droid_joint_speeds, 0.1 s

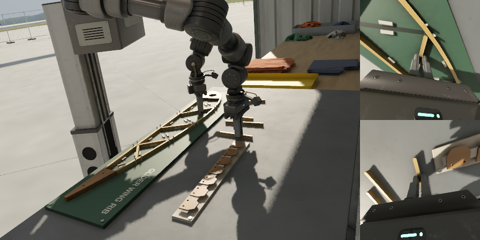R joints 76 16 -119 83 -56 -10 5, 494 -157 20, 0 0 -100, -45 -89 0, 7. L joints 71 11 -118 110 -65 -28 24, 342 101 32, 0 0 -100, 29 -96 0, 7. Torso joints 908. Base. Camera 470 -1208 498, -16 92 -36, 98 12 -13

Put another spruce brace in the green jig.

[0.00, -0.01, 0.00, -0.01, 0.00, 0.00, 0.00, 1.00, 0.00, 0.00, 0.00, 0.01, 0.00, -0.02, 0.00, 0.85, 0.000, 0.000, 0.000, 0.00]
